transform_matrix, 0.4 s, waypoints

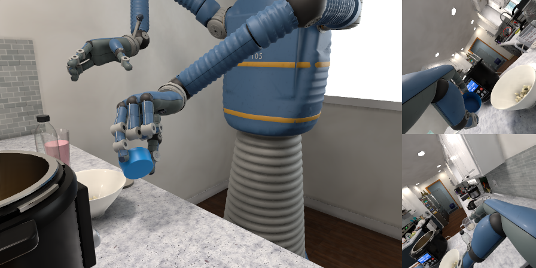R 718 -277 1274, 51 73 -46, 83 -56 2, 154, tips 26 -17 196, 37 167 199, 7 168 200, -22 168 194. L 866 134 1073, 48 47 -75, -80 -11 -58, 44, tips 26 -25 198, 26 -118 200, 11 -72 101, -19 -69 90. Camera 1221 673 1306, -70 -66 -27, -68 73 0
right matrix: 0.244 0.826 0.508 0.718 0.388 -0.564 0.729 -0.277 0.889 0.019 -0.458 1.274; gripper: 0.154; thumb: 0.026 -0.017 0.196; index: 0.037 0.167 0.199; middle: 0.007 0.168 0.200; ring: -0.022 0.168 0.194
left matrix: 0.354 -0.805 0.477 0.866 -0.878 -0.110 0.466 0.134 -0.323 -0.583 -0.745 1.073; gripper: 0.044; thumb: 0.026 -0.025 0.198; index: 0.026 -0.118 0.200; middle: 0.011 -0.072 0.101; ring: -0.019 -0.069 0.090

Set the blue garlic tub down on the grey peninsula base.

right matrix: 0.244 0.825 0.510 0.718 0.389 -0.565 0.727 -0.278 0.888 0.021 -0.459 1.274
left matrix: 0.548 -0.742 0.387 0.821 -0.834 -0.516 0.193 0.207 0.056 -0.429 -0.902 1.066; gripper: 0.029; thumb: 0.027 -0.038 0.197; index: 0.028 -0.105 0.198
